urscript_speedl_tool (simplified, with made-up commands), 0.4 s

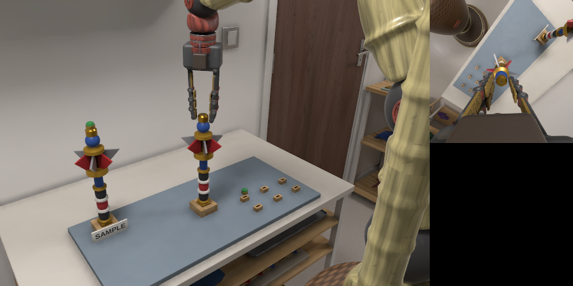R -27 360 908, 0 100 0, -99 0 17, 36. Base. Camera 1471, 0 44 90, 100 -1 0

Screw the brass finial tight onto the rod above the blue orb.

speedl(in_tool([0.001, -0.001, 0.000, 0.00, 0.00, -0.01]), a=5)
rq_move(254)
set_base([0.000, 0.000, 0.000])
